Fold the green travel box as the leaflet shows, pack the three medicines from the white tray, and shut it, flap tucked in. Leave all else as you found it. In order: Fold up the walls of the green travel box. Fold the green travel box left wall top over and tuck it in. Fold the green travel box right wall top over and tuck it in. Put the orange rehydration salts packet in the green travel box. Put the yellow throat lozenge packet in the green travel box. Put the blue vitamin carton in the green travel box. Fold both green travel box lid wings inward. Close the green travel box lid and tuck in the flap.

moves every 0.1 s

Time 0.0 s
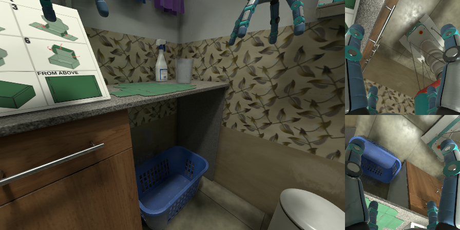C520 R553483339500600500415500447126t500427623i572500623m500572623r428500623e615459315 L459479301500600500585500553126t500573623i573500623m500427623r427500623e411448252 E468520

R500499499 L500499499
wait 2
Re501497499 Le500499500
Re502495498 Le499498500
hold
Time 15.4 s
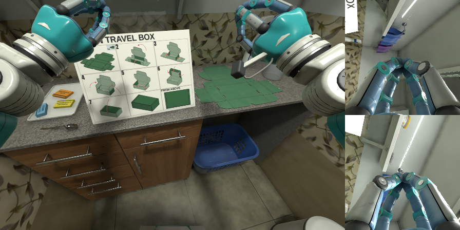C544 R538510334459471586543410490002t500492624i507500625m500507625r493500625e579547221 L466509333544468584414459530001t500507625i507500625m500493625r493500625e419547223 E500545

Li491500496m500509496r509500496
Rt500506497m500490495 L499498499500499499500i491500495m500510495r509500495
L497496500500498497500t500494497i491500495
L495492500501498494500
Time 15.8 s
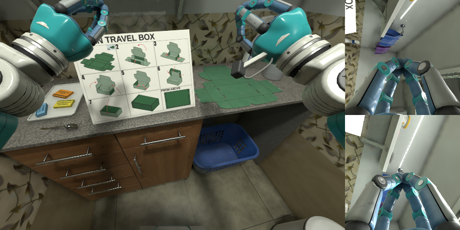C544 R538510334459471586543410490001t500493624i506500625m500507625r494500625e579547221 L465508333542467585412461529001t500507625i507500625m500493625r493500625e421547223 E500545

L492489500502496490500r509500495
Ri491500495r509500495 L487487501502494486500
Rm500491495 L482487501501492483500e503500499
Rt500505497 L478488501500490481500m500509494e506501498
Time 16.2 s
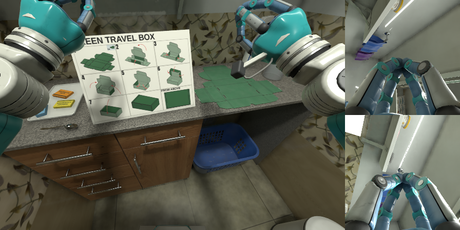C544 R538510334459471586543410490001t500493624i506500625m500507625r494500625e579547221 L458503334524458587403483518001t500507625i507500625m500493625r493500625e420547223 E500545

Ri492500495r508500495 L474493502498489478500e506501499
L471500502495487476500i492500495m500509495r508500495e506501499
L469508502492486475500t500495496m500509495e506500499
L469518501488485474500e507500499
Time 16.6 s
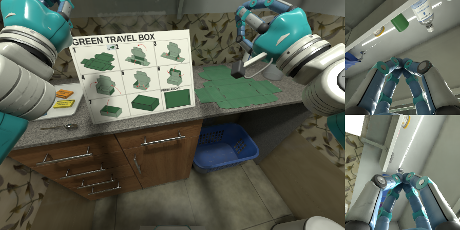C544 R538510334459471586543410490001t500493624i507500624m500507625r493500624e579547221 L445504335495461592401515501001t500507624i507500624m500493625r493500624e423547223 E500545

Ri492500496m500492495r508500496 L472528500484485473500t500495497e509501499
L477539497480486473500m500508496e509501499
L485548493476487475500e509501499
L495555488472489476500e509500499
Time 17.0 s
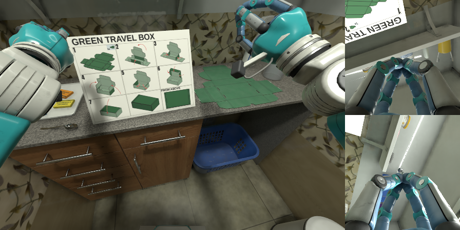C544 R538510334459471586543410490001t500493624i507500624m500507624r493500624e579547221 L435525334464505593420550467001t500507624i507500624m500493625r493500624e426547222 E500545

Ri493500496 L504558483469492477500t500495497e509500499
Rr507500496 L514556477467496480500i493500496e509500499
Rm500492496 L522554470466499482500r507500496e508500499
L526548466467502484500e507500499
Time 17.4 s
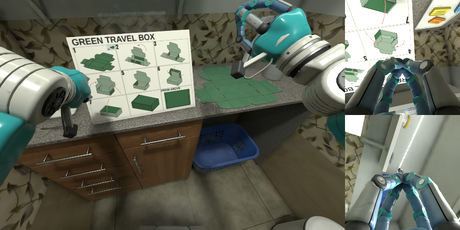C544 R538510334459471586543410490001t500493624i507500624m500507624r493500624e579547221 L440548324467552579435548441001t500507624i507500624m500493625r493500624e430547221 E500545

Rt500504497 L530540463468505486500e507500500
L531532460470507488500e507500500
Rm500493496 L529524460473508490500e506500500
L526517463476508491500t500496497m500507495e506500500
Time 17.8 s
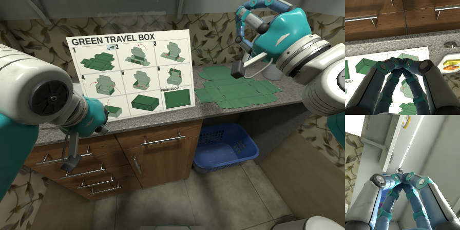C544 R538510334459471586543410490002t500492623i507500624m500507624r493500624e579547221 L455565304488588545435528429001t500507623i507500624m500493625r493500624e433547220 E500545

L522511467479508493500i493500496e505500501
L518507471483508494500m500507496e504500501
L513504477487507496500e503500500
Rt500504498i494500496r506500496 L509501484491505497500i494500496e502499501
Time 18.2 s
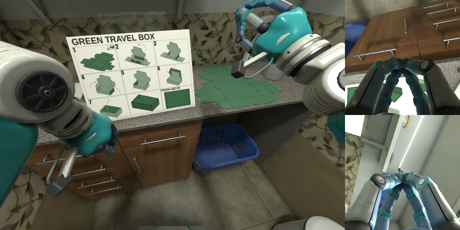C544 R538510334459471586543410490002t500492623i506500624m500507624r494500624e579547221 L463569292499597524429516431002t500508623i507500624m500492624r494500624e434547220 E500545

L505500492495502499500r506500496
Lm500507496
hold
Lt500496498
hold
Rm500494496 L500498499i494500497
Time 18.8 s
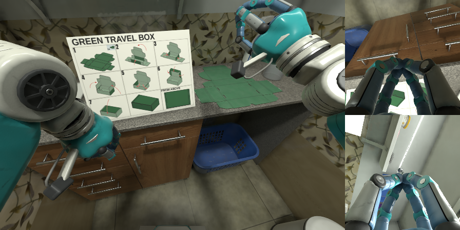C544 R538510334459471586543410490002t500492623i507500623m500507624r493500623e579547221 L463569291500598521428514432001t500508623i507500623m500493624r493500623e435547221 E500545

R500497499501501500500
R502495499502502500500
R504493499503503501500i494500497r506500497
R506491500505505501500e500500500 Lr506500497
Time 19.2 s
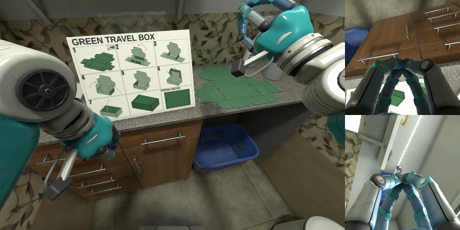C544 R539509333461468587543411486002t500492623i507500623m500508623r493500623e579547221 L463569290500598521429515432001t500508623i507500623m500493624r493500623e435547220 E500545

R508488500506507501500e498500500 Lm500506497
R510487500506509502500e497500500
R513487499506511502500e497500500
R517488499506514502500e497501499
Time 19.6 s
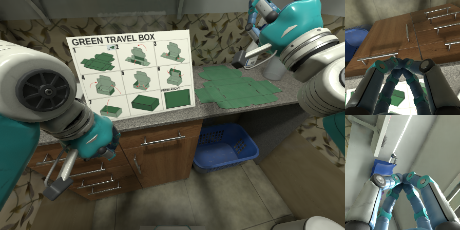C544 R544504334474460588542413473002t500492623i507500623m500508623r493500623e578547221 L463569290500598521429515432002t500508623i507500623m500493624r493500623e435547220 E500545

R521490500504517501500e498501500
R523494501502519501500i495500497r505500497e497500500 L500499500
R525499501499520501500e496500499
R526504500495522500500m500494497e495500499 Li495500497r505500497
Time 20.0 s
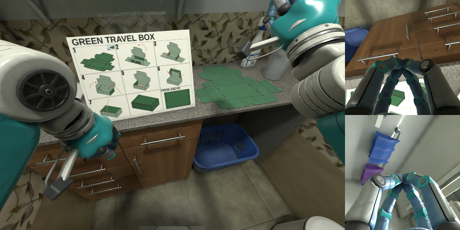C544 R554502334499457590534415459002t500492623i507500623m500507623r493500623e576547221 L463569290500598521429515432002t500508623i507500623m500493624r493500623e435547220 E500545

R526512500490522499500e495501499
R525519500485521499500e494501499
R522527499480520498500e493500499
R517534497476517496500e494500499
